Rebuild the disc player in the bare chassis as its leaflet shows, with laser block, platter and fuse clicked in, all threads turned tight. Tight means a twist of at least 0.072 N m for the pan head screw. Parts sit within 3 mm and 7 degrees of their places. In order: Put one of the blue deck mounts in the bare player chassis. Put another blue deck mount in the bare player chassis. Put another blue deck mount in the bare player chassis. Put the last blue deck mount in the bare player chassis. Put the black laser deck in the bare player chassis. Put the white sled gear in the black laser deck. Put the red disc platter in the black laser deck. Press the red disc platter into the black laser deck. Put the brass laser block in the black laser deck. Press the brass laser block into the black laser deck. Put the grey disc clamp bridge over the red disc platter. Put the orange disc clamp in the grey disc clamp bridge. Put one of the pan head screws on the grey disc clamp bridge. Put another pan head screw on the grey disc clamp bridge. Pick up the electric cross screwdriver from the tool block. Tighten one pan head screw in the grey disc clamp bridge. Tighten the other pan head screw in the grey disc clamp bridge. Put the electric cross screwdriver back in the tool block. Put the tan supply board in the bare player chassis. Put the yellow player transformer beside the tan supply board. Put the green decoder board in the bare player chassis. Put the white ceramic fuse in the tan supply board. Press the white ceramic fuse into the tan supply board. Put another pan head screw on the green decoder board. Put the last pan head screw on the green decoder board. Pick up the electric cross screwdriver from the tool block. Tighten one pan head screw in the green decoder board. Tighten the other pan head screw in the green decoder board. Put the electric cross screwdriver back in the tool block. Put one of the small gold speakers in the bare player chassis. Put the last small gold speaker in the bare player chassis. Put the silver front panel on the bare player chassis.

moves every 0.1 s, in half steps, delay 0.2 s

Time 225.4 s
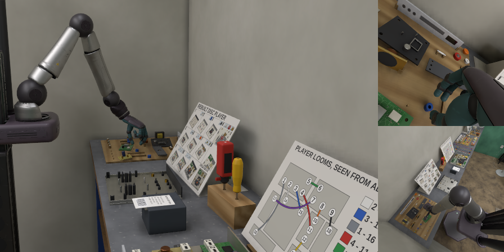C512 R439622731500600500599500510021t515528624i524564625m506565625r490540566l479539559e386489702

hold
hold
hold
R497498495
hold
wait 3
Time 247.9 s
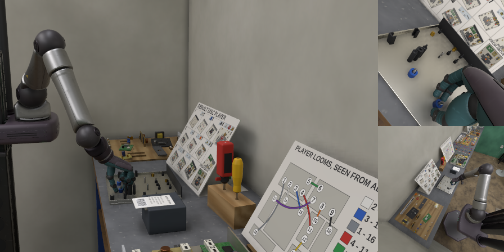C512 R441631600501600501583499556024t515527624i524566625m506567625r490540560l478541554e382507612

Rt499496501r500500502l501499503
R498490499r500500502
R497470501t499498500r500500502l500500502
R495446517t500501500r500500502
R489424547t500504500r500500502
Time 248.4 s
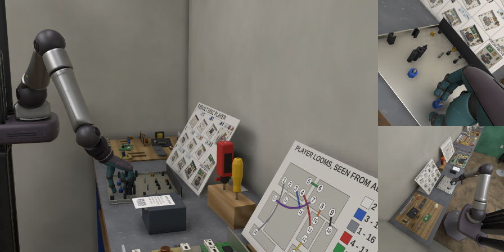C512 R441629600501600501583499556028t515523625i524566625m506566625r490540564l479539558e381506613

R490414585e474420569
R494414620e474416584
R503422644e476422591
R512432657e478432590
R520442663e483442587
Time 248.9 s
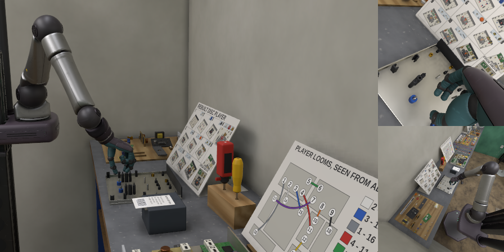C512 R440614616501600501583499556024t515527625i524566625m506566625r490540566l478539559e377491626

R526450665e489452582
R530456666e493462577
R531462669502502501500e496470572
R533468670502506501500e501476570
R531474669500510500500e504482566
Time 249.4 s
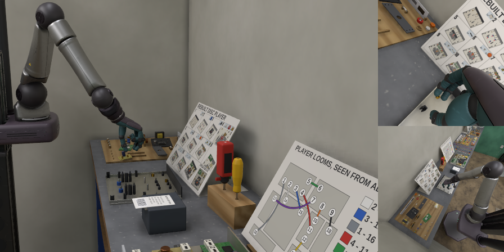C512 R446604649501600501583499556024t515527625i524566625m506566625r490540566l478539559e374482643

R528478670500514500500e509486564
R524482671500516500500e515490566
R520486670501518498500e520494571
R515492668500518500500e522496582
R506496655500518500500e519498592
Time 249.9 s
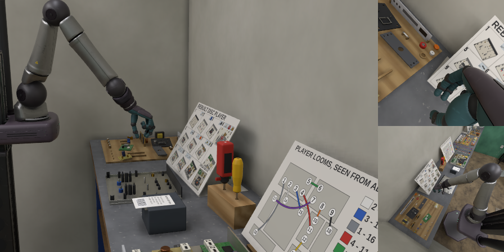C512 R453600684500600501588499548024t515527625i524566625m506566625r490540566l478539559e377479657

R502498635500516500500e512500596
R498500613501514498500
R496500599500512500500
R491504596500512500500
R487506596500512500500
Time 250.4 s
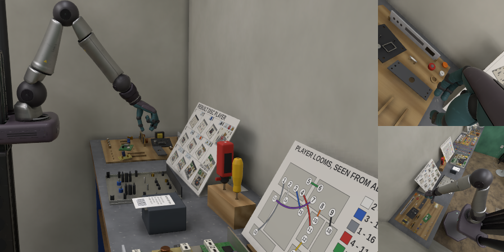C512 R454600710500600501592499538024t515527625i524566625m506566625r490540566l478539559e379479676

R484506600500510500500
R479510602498510499500e449524643
R469514612498510499500e434534651
R459518625499510497500e419546653
R442528637e401558656
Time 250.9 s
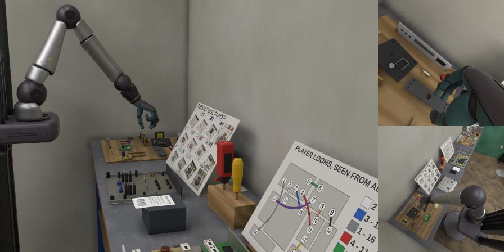C512 R450603733499600500595501530024t515527625i524566625m506566625r490540566l478539559e372482704

R429534641e386570649
R411544638
R401552628
R401560609
R409564585
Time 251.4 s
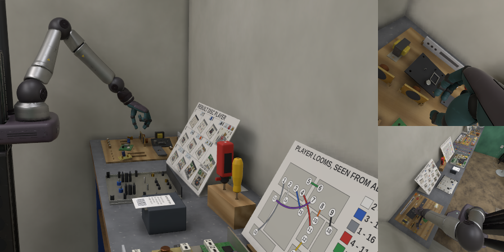C512 R437610758500600500596500528024t515527625i524566625m506566625r490540566l478539559e350496733

R433564554
R459558529
R482540511
R493522502
hold
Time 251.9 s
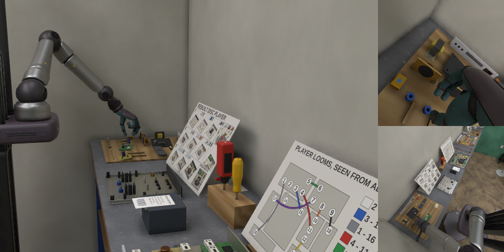C512 R424622770500600500596500528024t515527625i524566625m506566625r490540566l478539559e339507743

hold
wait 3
R499498496
R500498494
hold
hold
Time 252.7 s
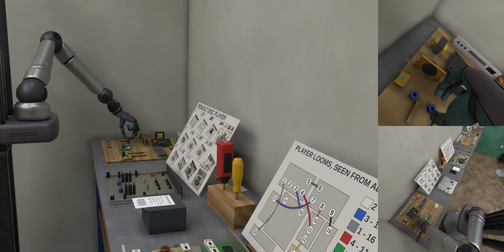C512 R424623770500600500596500528024t515527625i524566625m506566625r490540566l478539559e340507743

hold
R496514492
R495528490
R495538490
R495536494
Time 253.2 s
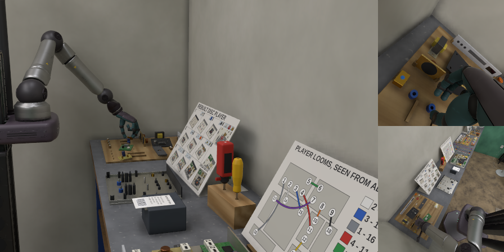C512 R424625769500600500596500528024t515527625i524566625m506566625r490540566l478539559e343506742

R497526497
hold
hold
hold
hold
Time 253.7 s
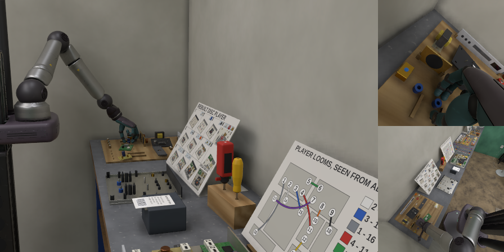C512 R423630769500600500596500528024t515527625i524566625m506566625r490540566l478539559e348507742

Rt500505500i500495500m500496501
hold
Rt500505500i500494500m500495500
Rt500505500i500494500m500494500
Rt500505500i500494500m500494500
Rt500505500i500494500m500495500
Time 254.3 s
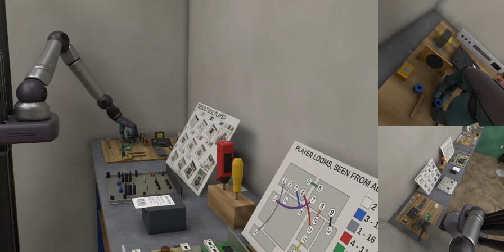C512 R423630769500600500596500528014t515532625i524560626m506561625r490540566l478539559e349507742

Rt500503499i500498499m500499499
Rt501508497i499497498m500497498r500500499
Rt501514495i498494497m500494497r500500497l501501498
Rt502517494i498492497m500492496
Rr500500497l501501497
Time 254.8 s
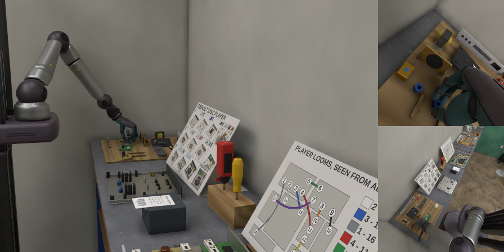C512 R423630769500600500596500528007t515535624i524557625m506558625r490540565l479539559e349507742

Rr500500497
Rl500500498
Rr500500497l500500498
hold
Rr500501497l500501498
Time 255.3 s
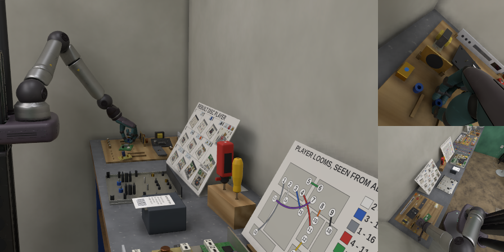C512 R423630769500600500596500528006t515536624i524557625m507557625r490540559l479540554e349507742

hold
R499490497r500501498l500501498
R499474496
R503454482
R516438457500502500500r500501499l500501499
R526434424500504500500
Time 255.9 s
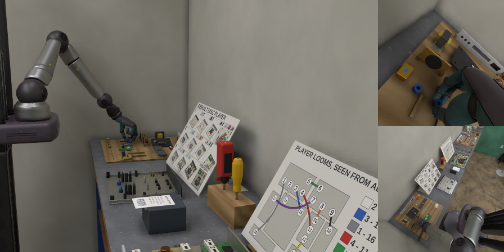C512 R424626768500600500596500528006t515536624i524557625m507557625r490541557l478541552e346506741

R537436388500506500500
R542444364500508500500t503515495r499501499
R545454349500508500500
R545464342500508500500
R544472340500508500500
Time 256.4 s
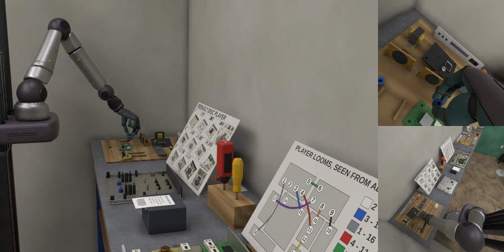C512 R431614745500600500597500523006t515536624i524557625m507557625r490543556l478542551e359490723

R543478337500508500500
R543482337500508500500
R541486335500508500500
R541490335500508500500
R539494334500508500500
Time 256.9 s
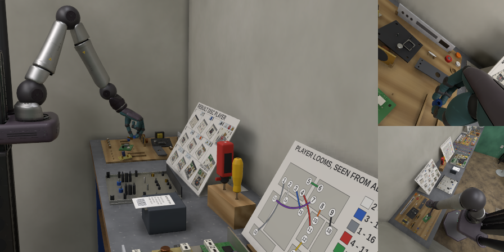C512 R439611716500600500598500519006t515536624i524557625m507557625r490543556l478542551e375481695

R539498334500508500500
R538500332500508500500
R536502331500508500500
R536502331501508498500
R534504330
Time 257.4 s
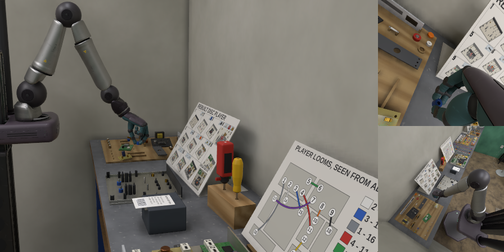C512 R447611683500600500599500514006t515536624i524557625m507557625r490543556l478542551e382480668

R534506330501508498500
R534508332
R531512334500508500500
R530516336
R526524345501506498500
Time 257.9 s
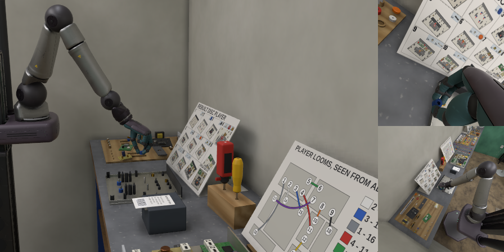C512 R455613646500600500600500509006t515536624i524557625m507557625r490543556l478542551e380487638

R523536367
R515544400501502498500
R508550440
R503544471
hold
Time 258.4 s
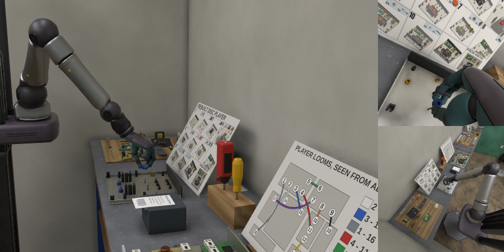C512 R459620623501600500600499507006t515536624i524557625m507557625r490543556l478542551e376500615

hold
hold
hold
hold
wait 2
R499498504
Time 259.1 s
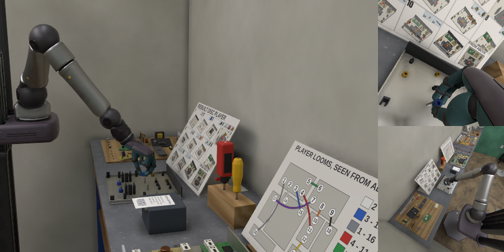C512 R459623623501600500600499507006t515536624i524557625m507557625r490543556l478542551e377503613

hold
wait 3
R497502503
R498504506501500498500
R498508506
R499512504
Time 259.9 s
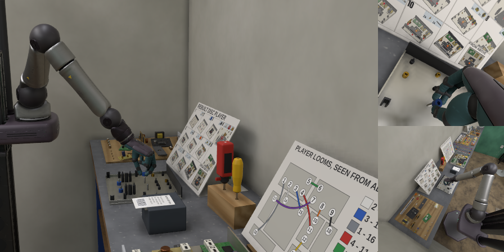C512 R459623623501600500600499507006t515536624i524557625m507557625r490543556l478542551e378502614

R499518502
R499524502
R497530501
R497532501
R497524501
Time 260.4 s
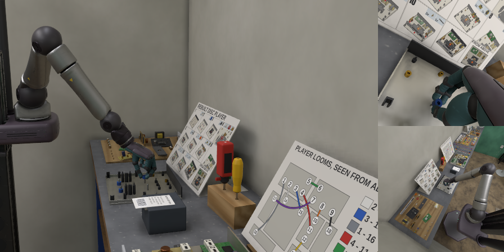C512 R460627624502600500600498507006t515536624i524557625m507557625r490543556l478542551e380505613

hold
Rt501515495m499493497
hold
hold
Rt501507498i499496499m500496499
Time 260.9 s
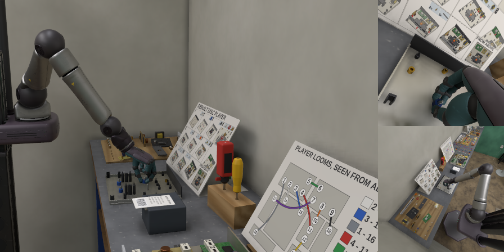C512 R460630624502600500600498507006t515536624i524557625m506557625r490543556l478542551e382507613

Rt501500500i500499500m501500500
Rt500498500i500502500m500502500
Rt500496500i500504500m500504500
Rt500492500i500509500m500508500r500499502l500499501
Rt500491500i500509499m500508499r500498506l501498504
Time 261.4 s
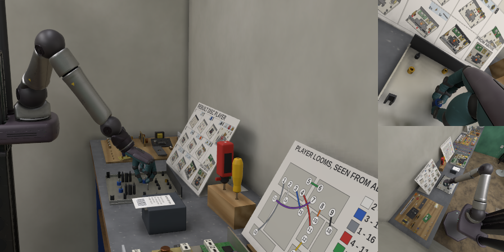C512 R460630624502600500600498507013t515533624i524560626m506561626r490543556l478542551e382507613

Rt500492500i499505500m500504500r500499504l500499503
Rt500494500i499501500r500500503l501498505
Rr500499505l500500503
Ri500499500r500499505l500500502
R497488501t500501501r500500504l501499503
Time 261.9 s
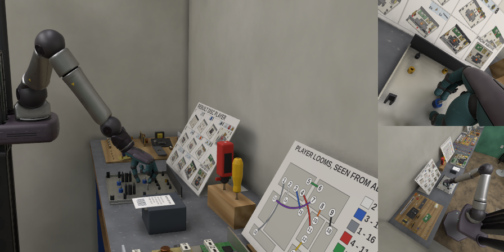C512 R460630624502600500600498507028t515524624i523567625m507567626r490540563l478540557e382507613

R497470501t500505499i500497499m500497499r500500501l501499502
R495450515t501512498i500495499m499494498r500501498l501500499
R491436541t500502500i500501500m500501500r500500501l500500501
R484434577m500503501r500500501
R475440614500498500500
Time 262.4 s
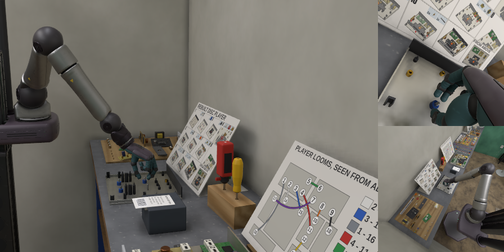C512 R459624626502600500600498507017t516532623i523563625m506563624r490540565l479539558e379502615

R469450639502496501500
R464458654504496501500
R463466658504494501500
R461472660506494502500
R459478659506494502500
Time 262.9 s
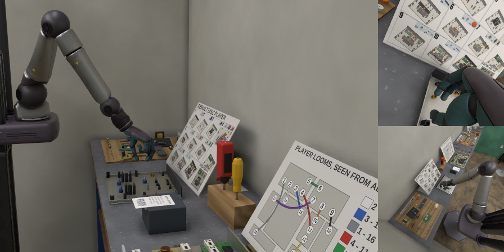C512 R454614652501600502600498509024t515528624i523566625m506566625r490540566l478539560e382488638

R459482659506494502500
R459484659506492502500
R458486661506492502500
R458488661506492502500e488484612
R456490660506494502500
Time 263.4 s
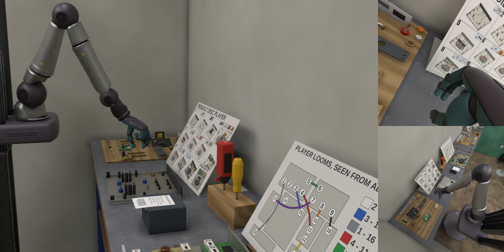C512 R446611685500600506599499514024t515528624i523566625m506566625r490540566l478539560e383481663

R456492660506492502500
R455494658506492502500
R456494660506492502500
R456496660506492502500
R456498660506492502500
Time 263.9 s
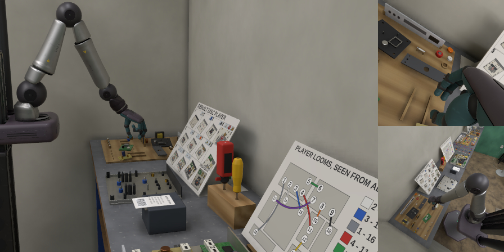C512 R438610717498600510598500519024t515528624i523566625m506566625r490540566l478539560e378480685

R454500660506492500500
R454504660506492500500e450524608
R454506660508492502500
R455512658508492502500
R457518656
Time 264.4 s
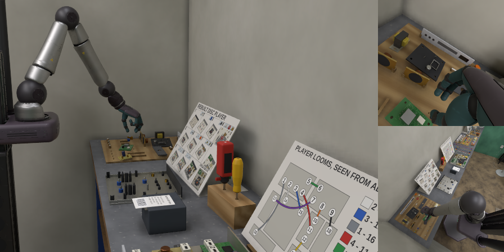C512 R429610753496599514597500524024t515528624i523566625m506566625r490540566l478539560e369483708

R459530644506494502500
R464542627
R473550592
R485554554
R492542525
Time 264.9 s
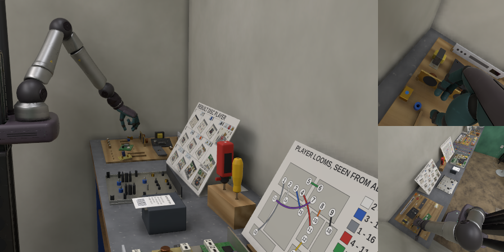C512 R422617778494599516596501527024t515528624i523566625m506566625r490540566l478539560e354496732

R498526506
R498510499
hold
hold
hold
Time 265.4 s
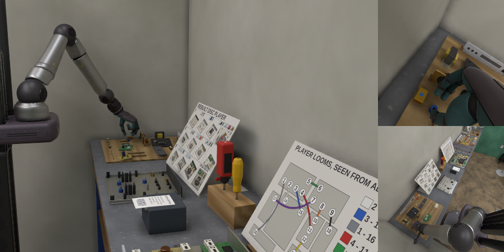C512 R422623782495598517596501527024t515528624i523566625m506566625r490540566l478539560e359499734

hold
hold
R499498496
R500498494
hold
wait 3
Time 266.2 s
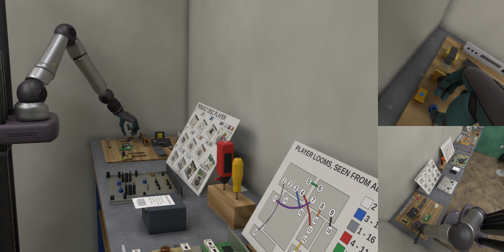C512 R422623781495598517596501527024t515528624i523566625m506566625r490540566l478539560e360499733

R496516492501500498500
R495530490
R497540491
R497536495
R497524497
hold
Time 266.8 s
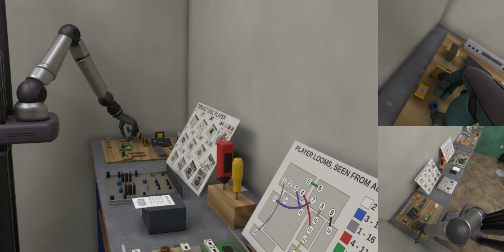C512 R422628780495599517596500527024t515528624i523566625m506566625r490540566l478539560e367501732

R499504497
hold
hold
Rt500505500i500496500m500495500
hold
Rt500505500i500496500m500495500
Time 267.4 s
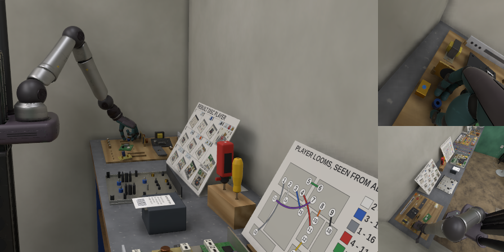C512 R421630780496598517596500527023t515528624i524566625m506566625r490540566l478539560e369501732

Rt500504500i500496500m500495500
Rt500504500i500496500
Rt500504500i500495500m500496500
Rt499500500i500499500m500500501
Rt500506498i499498499m500498499r500500499l501500499
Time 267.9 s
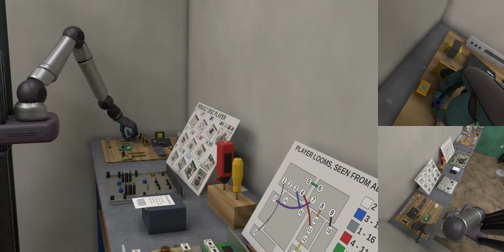C512 R422630780496598517596500527010t515534625i524560626m506559625r490540566l478539560e369502732

Rt501512496i499495498m500496498r500500497l501500497
Rt502516494i499493497m499493497
Rt502514495r500500497l501500497
Ri499493498m499492497r500500497
Ri498492498m500493497l501500498
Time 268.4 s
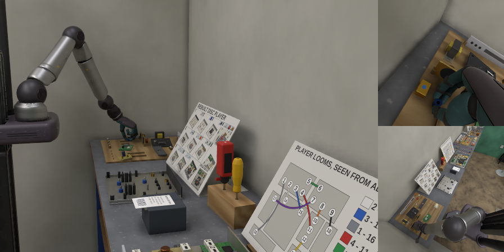C512 R421630780496598517596500527007t515537624i524559625m506558625r490540563l479539557e369502732

Rr500500497l500500498
Ri498492497l500500498
hold
Rr500501497l500501498
R499488497
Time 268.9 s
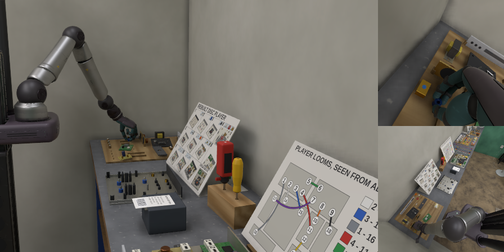C512 R421630780496598517596500527006t515537624i524559625m506558625r490540560l479539554e369502732

R499468496
R506446481501502498500
R515428452501506498500r500501499l500501499
R531426415500512500500
R541434381500516500500
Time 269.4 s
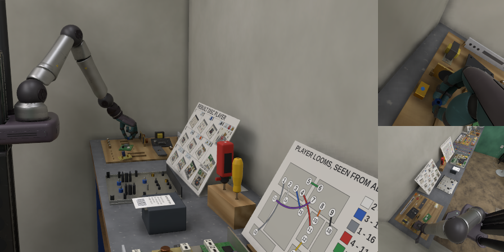C512 R422623778496599517596499526006t515537624i524559625m506557625r490541557l478541552e365497730

R549450356500520500500r499502499l500501500
R549464343500522500500
R548474339500522500500
R544482338500520500500
R543488335500520500500
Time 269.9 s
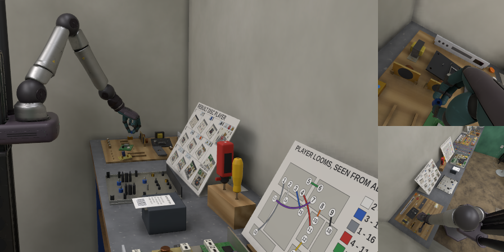C512 R432613751498598517599499513006t515537624i524559625m506557625r490543556l478542551e370486712

R541492335500520500500
R539494334500520500500
R537496334499520502500
R535496333500520500500
R534496330500520500500
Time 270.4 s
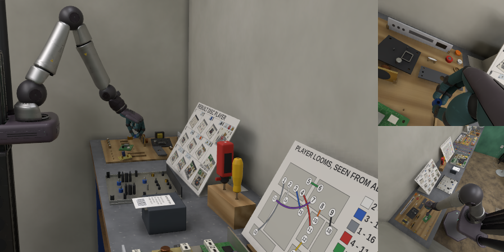C512 R440611718501598517600499499006t515537624i524559625m506557625r490543556l478542551e379481690

R534496330500520500500
R534498330500520500500
R534498332500520500500
R532498332498520499500
R530496331498520499500
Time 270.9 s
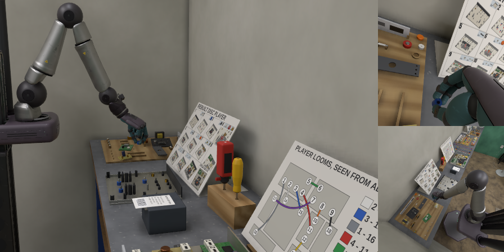C512 R447611688503598517599500487006t515537624i524559625m506557625r490543556l478542551e383481668

R530496331500518500500
R530496331500518500500
R532498330500518500500
R530498331500518500500
R532500332500518500500
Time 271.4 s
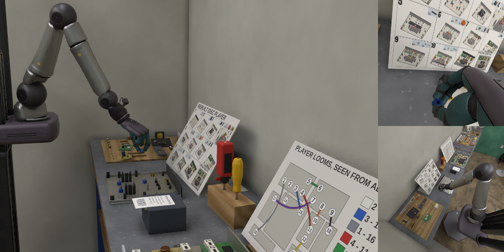C512 R454611654505599516597500474006t515537624i524559625m506557625r490543556l478542551e381484646

R529504333501518498500
R531512334499518497500
R529524348498518499500
R524540369498516499500
R517552407500512500500
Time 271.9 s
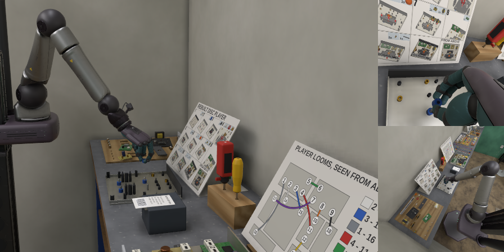C512 R461612617507599516592500461006t515537624i524559625m506557625r490543556l478542551e378492626

R509556444
R503546476
R500528494
R498512499
hold
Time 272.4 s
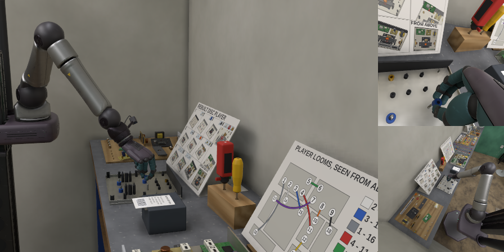C512 R463622604507598516590500457006t515537624i524559625m506557625r490543556l478542551e381502617

R497500501498500499500
R497498501
hold
R497498503498500499500t503512496i498491497
R500500508490500497500
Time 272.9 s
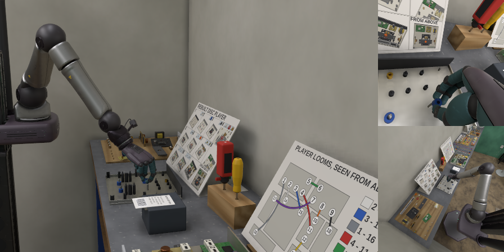C512 R463623604508599515590500456006t515537624i524559625m506557625r490543556l478542551e382502617

R501502511483500495500
R503506511483500495500
R500512506
R499518502
R498524499
